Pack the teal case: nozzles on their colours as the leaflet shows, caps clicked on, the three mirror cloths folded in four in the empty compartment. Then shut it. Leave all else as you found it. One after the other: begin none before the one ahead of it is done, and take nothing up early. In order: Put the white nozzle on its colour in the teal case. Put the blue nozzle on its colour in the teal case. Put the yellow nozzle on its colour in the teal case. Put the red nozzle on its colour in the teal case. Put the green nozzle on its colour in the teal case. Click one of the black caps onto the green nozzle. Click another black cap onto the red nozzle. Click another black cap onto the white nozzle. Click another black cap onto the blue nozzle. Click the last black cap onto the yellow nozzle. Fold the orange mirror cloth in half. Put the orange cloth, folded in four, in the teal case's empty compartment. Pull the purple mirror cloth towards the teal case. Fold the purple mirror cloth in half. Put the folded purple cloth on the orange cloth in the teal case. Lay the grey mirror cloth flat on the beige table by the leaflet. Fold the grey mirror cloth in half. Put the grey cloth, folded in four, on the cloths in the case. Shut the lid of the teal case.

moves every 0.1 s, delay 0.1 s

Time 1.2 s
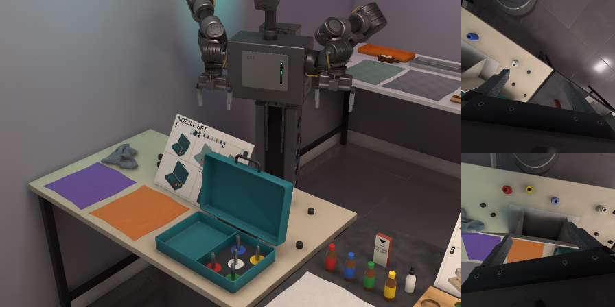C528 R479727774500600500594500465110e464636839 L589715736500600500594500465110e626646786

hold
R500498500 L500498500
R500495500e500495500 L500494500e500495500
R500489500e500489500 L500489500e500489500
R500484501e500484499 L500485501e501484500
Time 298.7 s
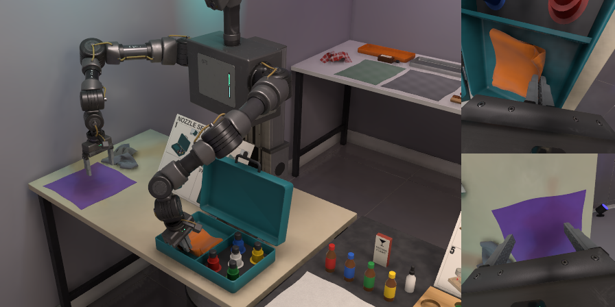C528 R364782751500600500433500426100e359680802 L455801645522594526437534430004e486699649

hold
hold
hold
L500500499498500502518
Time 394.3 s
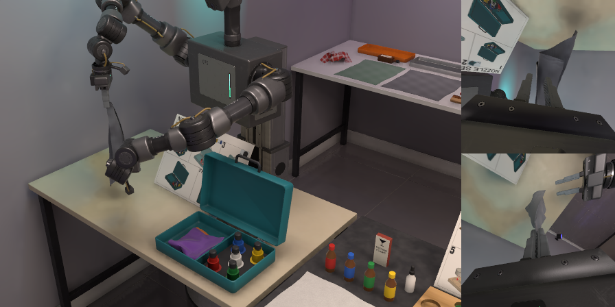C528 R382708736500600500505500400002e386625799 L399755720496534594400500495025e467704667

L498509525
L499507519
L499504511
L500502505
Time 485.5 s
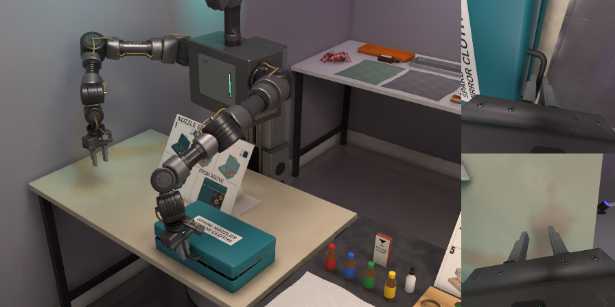C528 R363779759500600500433500426040e359676810 L455788618513598514434519427010e487693649

L498503499
L498503499
L498502499
L498502499
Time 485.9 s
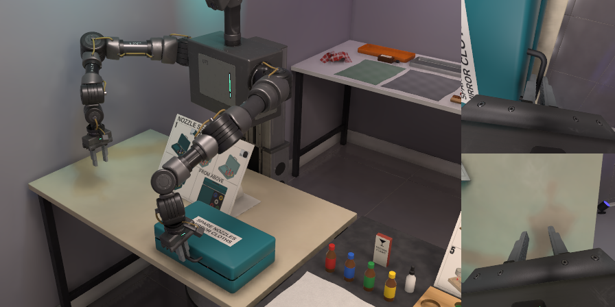C528 R363779759500600500433500426040e359676810 L455789618513598514434519427010e487694649

L498502499
L498503499
L498503499
L499502499499501502500
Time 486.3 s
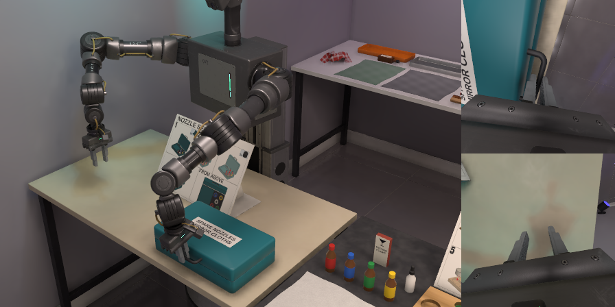C528 R363779759500600500433500426040e359676810 L455791618513598514434519427010e486696650

L499502499
L499504499
L498505499
L499501499500500500500
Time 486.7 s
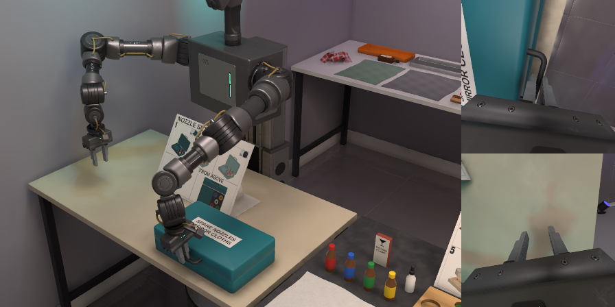C528 R363779759500600499433500426040e359676810 L455791618511598513434517427010e487696649

hold
hold
L499501499500501501500
hold
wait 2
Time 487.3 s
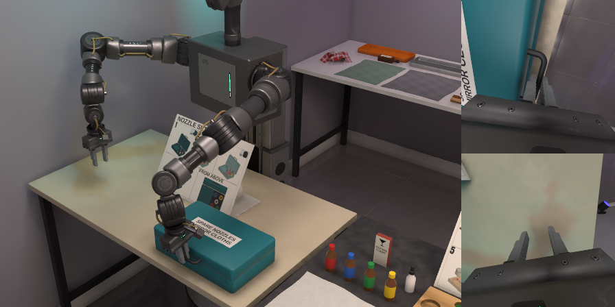C528 R363779759500600500433500426040e359676810 L455791618512598513434517427010e487696649

hold
L499502499
hold
L499503499
hold
L499504499
hold
L499505499
hold
L499506499
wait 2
L499507499
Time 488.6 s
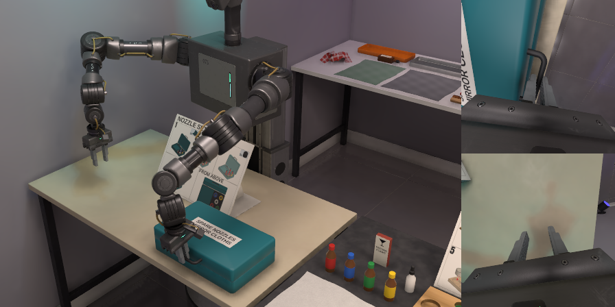C528 R363779759500600499433500426040e359676810 L455791618511598513434517427010e487696649

hold
L499501499500500500500
hold
hold
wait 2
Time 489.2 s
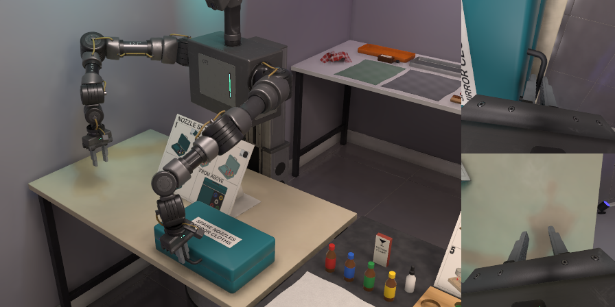C528 R363779759500600500433500426040e359676810 L455791618512598513434518427010e487696649

hold
L500500500500500500500
hold
hold
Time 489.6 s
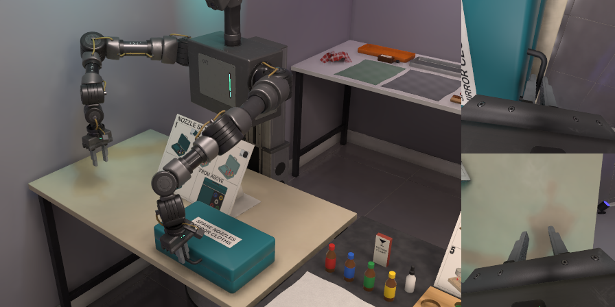C528 R363779759500600500433500426040e359676810 L455791618512598513434518427010e487696649

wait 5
L500500500500500500514
hold
hold
hold
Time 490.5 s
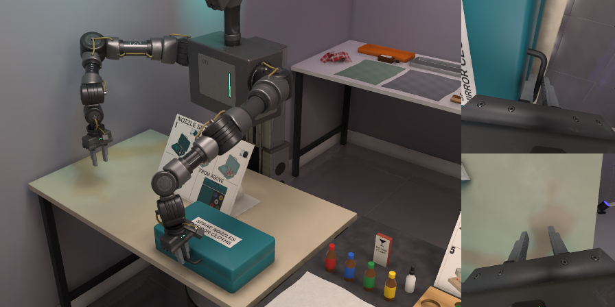C528 R363779759500600500433500426040e359676810 L455791618512598513434518427023e487696649

hold
hold
L499492498
L498483497
L498474497
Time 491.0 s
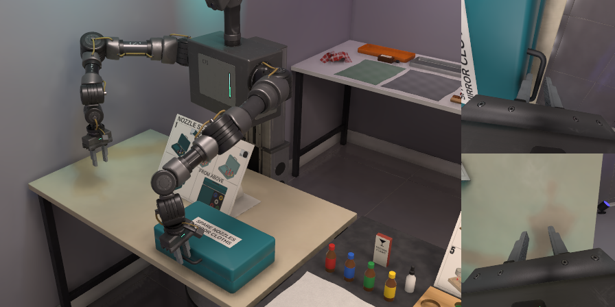C528 R363779759500600500433500426040e359676810 L454789617512598513434518427024e487695649

L499469500500500500540
L503466506499501502540
L507465512497501503540
L511465517496500503539
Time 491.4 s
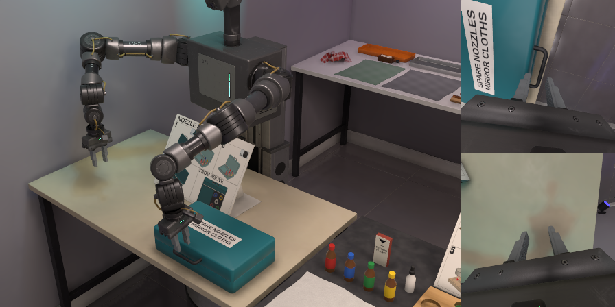C528 R363779759500600500433500426040e359676810 L455776619510599512434515427038e491685646

L512467520496500503500
L513469523496500504500
L514472525497500503500e536474495
L516476526498500502500e531472499
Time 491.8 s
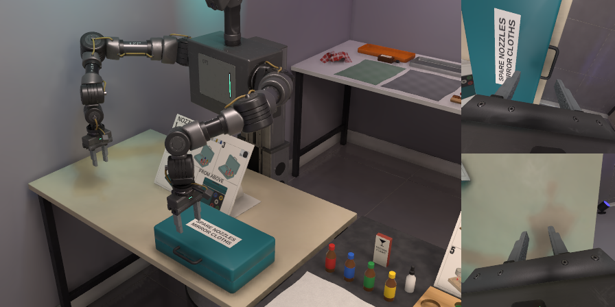C528 R363779759500600500433500426040e359676810 L461760628504600504433506426070e514671639

L517478527498500502500
L516481526498500502500
L514484521498500502500
L510488516e514490501
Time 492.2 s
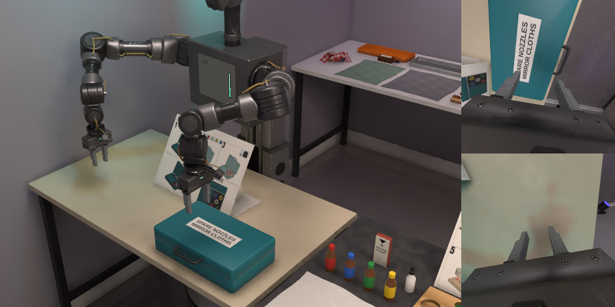C528 R363779759500600500433500426040e359676810 L467752638501600501433501426070e523665639

L507492511500500500500e508490502
L503496506e503492502
Le500497501
hold
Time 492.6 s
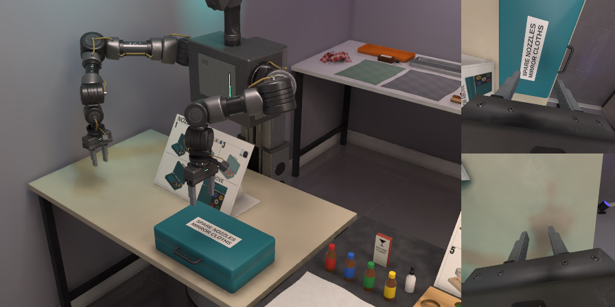C528 R363779759500600500433500426040e359676810 L470749642500600500433500426070e527661639

hold
hold
hold
hold
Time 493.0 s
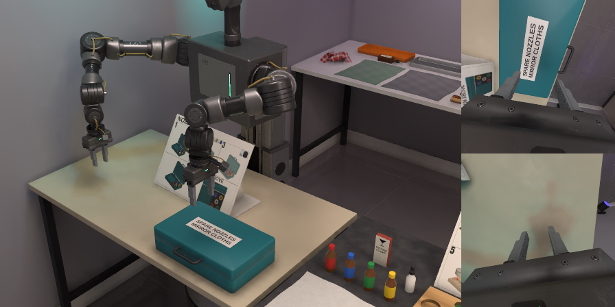C528 R363779759500600500433500426040e359676810 L470750642500600500433500426070e527661639

hold
hold
hold
hold
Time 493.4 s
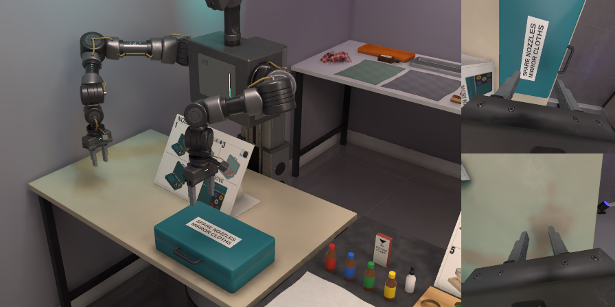C528 R363779759500600500433500426040e359676810 L470750642500600500433500426070e527661639

hold
hold
hold
hold
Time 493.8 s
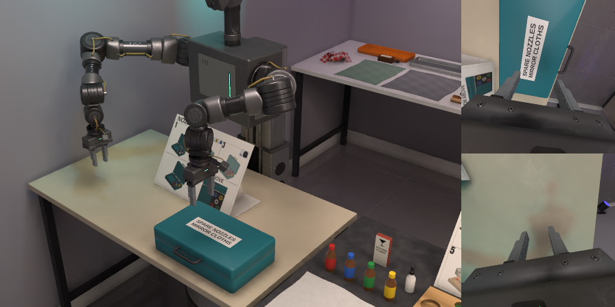C528 R363779759500600500433500426040e359676810 L470750642500600500433500426070e527661639

done
